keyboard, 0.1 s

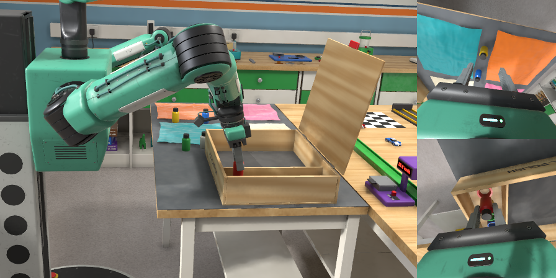R 111 528 1325, 21 98 3, -11 -1 99, 29. L -131 484 2023, 21 98 2, -12 1 99, 61. Base. Camera 628, 2 33 94, 100 -5 0

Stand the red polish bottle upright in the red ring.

R> f1 x3
